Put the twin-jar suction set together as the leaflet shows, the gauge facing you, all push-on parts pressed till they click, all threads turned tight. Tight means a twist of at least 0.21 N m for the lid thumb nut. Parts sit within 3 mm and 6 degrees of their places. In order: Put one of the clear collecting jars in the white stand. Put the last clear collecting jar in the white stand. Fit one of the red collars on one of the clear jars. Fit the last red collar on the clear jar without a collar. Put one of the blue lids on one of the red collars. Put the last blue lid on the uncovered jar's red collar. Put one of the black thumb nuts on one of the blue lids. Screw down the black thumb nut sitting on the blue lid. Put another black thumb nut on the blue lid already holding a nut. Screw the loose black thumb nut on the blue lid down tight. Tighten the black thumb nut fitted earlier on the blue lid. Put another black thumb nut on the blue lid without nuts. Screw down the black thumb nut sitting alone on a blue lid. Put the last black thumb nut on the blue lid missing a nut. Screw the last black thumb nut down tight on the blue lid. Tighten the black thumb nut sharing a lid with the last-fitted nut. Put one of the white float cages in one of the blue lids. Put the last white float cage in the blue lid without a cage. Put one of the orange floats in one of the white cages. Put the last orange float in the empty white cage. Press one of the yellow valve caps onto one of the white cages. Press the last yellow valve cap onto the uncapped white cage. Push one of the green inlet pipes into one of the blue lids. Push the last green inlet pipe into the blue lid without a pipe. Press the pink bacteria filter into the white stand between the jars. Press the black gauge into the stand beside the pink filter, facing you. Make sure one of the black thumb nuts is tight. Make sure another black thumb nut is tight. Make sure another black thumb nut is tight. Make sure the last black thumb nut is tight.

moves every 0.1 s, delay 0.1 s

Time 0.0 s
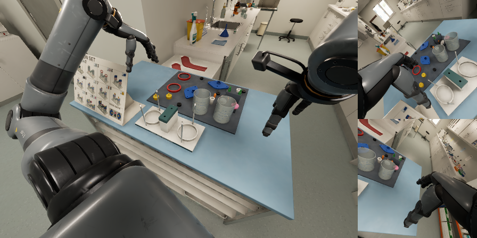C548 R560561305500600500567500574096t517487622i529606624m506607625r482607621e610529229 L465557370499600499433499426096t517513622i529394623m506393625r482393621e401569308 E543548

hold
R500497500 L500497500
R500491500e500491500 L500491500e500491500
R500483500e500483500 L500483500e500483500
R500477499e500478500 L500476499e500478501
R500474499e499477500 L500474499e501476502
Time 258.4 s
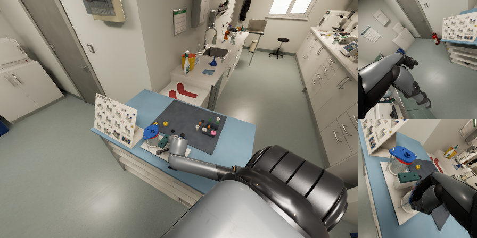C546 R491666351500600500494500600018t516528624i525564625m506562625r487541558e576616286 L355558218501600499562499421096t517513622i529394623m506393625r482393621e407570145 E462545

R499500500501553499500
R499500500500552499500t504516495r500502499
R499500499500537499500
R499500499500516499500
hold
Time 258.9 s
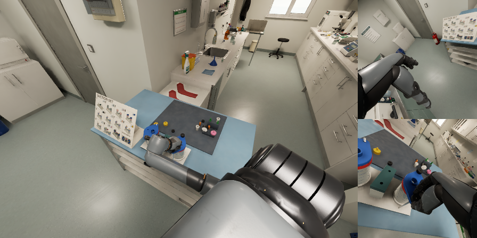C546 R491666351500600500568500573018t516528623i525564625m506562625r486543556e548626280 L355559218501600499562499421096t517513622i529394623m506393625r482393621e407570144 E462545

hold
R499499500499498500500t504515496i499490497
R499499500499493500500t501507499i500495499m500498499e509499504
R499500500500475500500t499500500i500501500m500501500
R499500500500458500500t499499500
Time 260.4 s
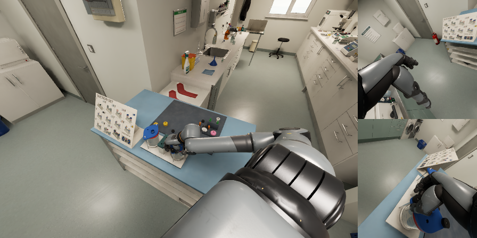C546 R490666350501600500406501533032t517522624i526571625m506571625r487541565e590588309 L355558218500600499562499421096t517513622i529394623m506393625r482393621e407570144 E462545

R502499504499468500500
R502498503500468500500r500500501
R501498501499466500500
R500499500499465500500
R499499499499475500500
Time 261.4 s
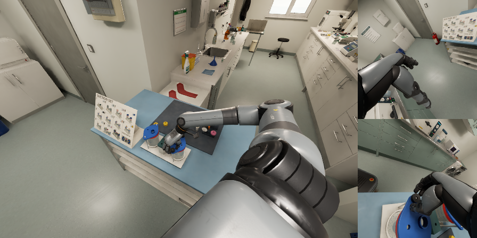C546 R491666351500600500410500456032t517523624i526571625m506571625r487541567e579574327 L355559218501600499562499421096t517513622i529394623m506393625r482393621e407570144 E462545

R500500500
R500500500500502500500t500505500i499494500m500494500
R500500500500504500500t500504500i499494500m500494500
R501500500500513500500t500499500i500499500m500494500
R501500500500525500500t500502499i500498499m500498499
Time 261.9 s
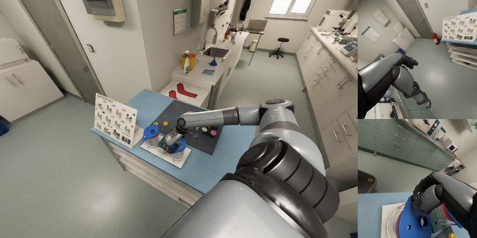C546 R491666351500600500408500461021t517527624i525565625m506563625r487541567e579574327 L355559218501600499562499421096t517513622i529394623m506393625r482393621e407570144 E462545

R501501500500532500500t501508498i500495498m500497498r500500499e515493491
R501501500500533500500t501515497i499492498m500494497r500500497e519506483
R500500498500532501500t502517496i499491498m500493497e520523474
R499500498500532501500r500500497
R499501498500536501500i499491498m500492497r500500497e514548458
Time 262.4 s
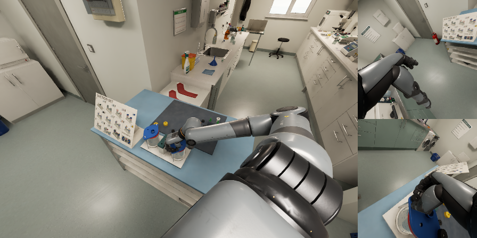C546 R491666351501600499402501518019t515528624i525564625m506563625r487541564e587576320 L355558218501600499562499421096t517513622i529394623m506393625r482393621e407570144 E462545

R499501498501544500500r500500497
R499500499501551500500t504516495r500500497
R500500499501553500500
R499501499501554500500i499491497r500501497e466553456
R499501499501553499500
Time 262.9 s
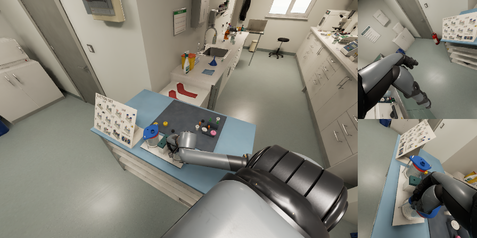C546 R491666351499600499450500587018t516529623i525565625m506563625r487541560e586605294 L355558218501600499562499421096t517513622i529394623m506393625r482393621e407570145 E462545

R499500500500553499500
R499500500500553499500r500501498e444531483
R499500500500553499500
R499500500500552499500
R499500499500542499500
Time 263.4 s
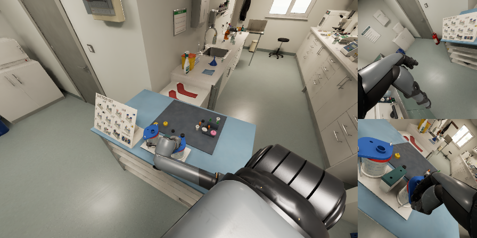C546 R491666351499600500545501589018t516528623i525564625m506562625r486542557e559624281 L355558218500600499562499421096t517513622i529394623m506393625r482393621e407570145 E462545

R499500499500522499500
hold
hold
hold
R499500500500498500500t502509498i500495498m500496498
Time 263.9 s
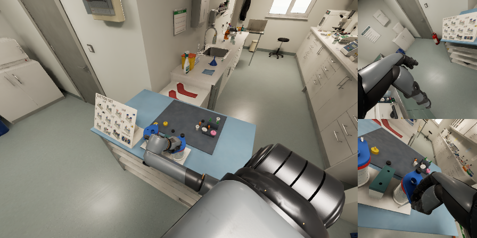C546 R491666351500600500569500573018t516528623i525564625m506562625r486542556e546627280 L355558218500600499562499421096t517513622i529394623m506393625r482393621e407570144 E462545

R499500500500493500500t500501500i500499500m500499500
R499500500500476500500t500499500i500501500m500501500e529495505
R499500501500458500500t499498500i500501500m500502500
R500500500500449500500t500498500i500502500m500502500
R501500499499448500500t500498500i500502500m500502500e558476512
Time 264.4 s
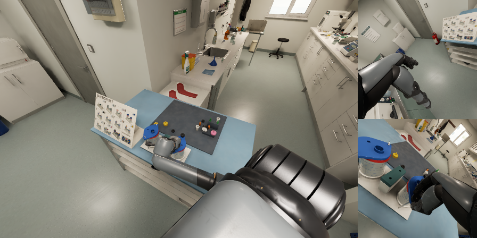C546 R491666351501600500531500595023t516526623i525566625m506565625r486542556e558624282 L355558218501600499562499421096t517513622i529394623m506393625r482393621e407570145 E462545

R500500499499448500500t500495500i500505500m500507500r500499503
R500500500500448501500m500507499r500499505e550462524
R500500500500448501500t501498500m500505499r500499505
R501500500499448501500m500501500r500499506
R501499501499448501500r500499505
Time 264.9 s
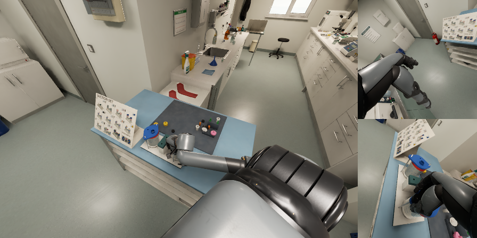C546 R490666350501600500438500578033t517522623i526571625m506572624r487541561e585607293 L355559218501600499562499421096t517513622i529394623m506393625r482393621e407570145 E462545

R501498501499451501500r500499504
R501499502499458500500
R501499504499465500500r500500501
R502499504499468500500
R502498503500468500500
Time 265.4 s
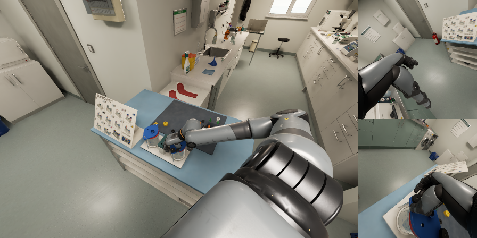C546 R491666350501600500400501508033t517522623i526571625m506571625r487540566e588577318 L355559218500600499562499421096t517513622i529394623m506393625r482393621e407570144 E462545

R501498501500466500500
R500499499499465500500
R499499499498475500500
R498498500498490500500
R499499500
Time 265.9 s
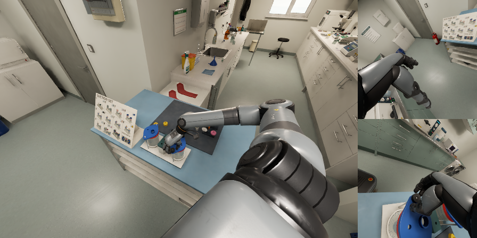C546 R491666351500600500410500457033t517522623i526571625m506571625r487540566e579574327 L355559218501600499562499421096t517513622i529394623m506393625r482393621e407570144 E462545

hold
R500500500500500500500i500498500m500498500
R500500500t500504500i499494500m500494500
hold
R501500500500501500500t500504500i499494499m500494499
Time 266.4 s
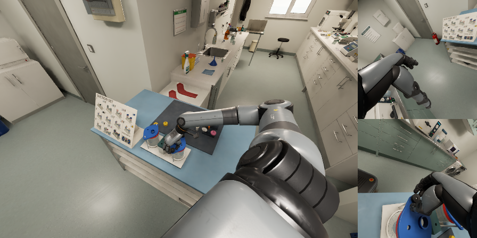C546 R491666351500600500410500457027t517524623i525568625m506568625r487540566e579574327 L355559218501600499562499421096t517513622i529394623m506393625r482393621e407570144 E462545

R501500500500504500500t500504500i499494499m500494499
R501500500501513500500t500504500i500499500m500497500
R501500501501525499500t500499500i500499500m500499500
R501500501500532500500t500505499i500496499m500498499r500500499e515495490
R501501500500533501500t501511497i499492498m500495497r500500497e518508483
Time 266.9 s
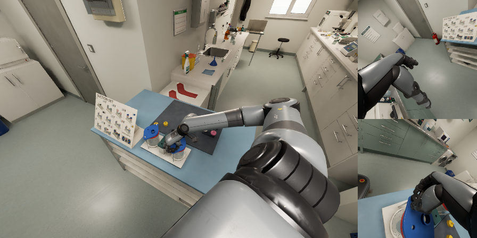C546 R491666351501600500402501482022t517527624i525566625m506564625r487540566e582572326 L355559218501600499562499421096t517513622i529394623m506393625r482393621e407570145 E462545

R500501498500532501500t502515496i499491497m500493497e520523474
R499500498500532501500r500500497
R499500499500530501500t503514496i499491497m500493497r500500497
R500500499501524501500i499491498m500493498
R500500499501520500500r500500497
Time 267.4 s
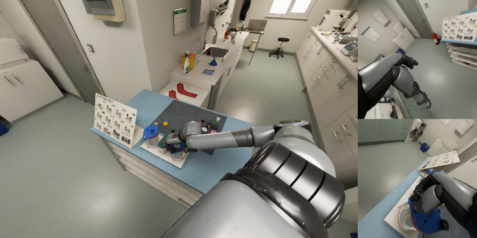C546 R491666351500600499408500538019t516528623i525565624m506563624r487540562e590583313 L355558218501600499562499421096t517513622i529394623m506393625r482393621e407570144 E462545

R499500499501518500500r500500497
R499500499500518500500
R500500499500518500500t503515496r500501498
R500500499500524500500
R499500499500537500500
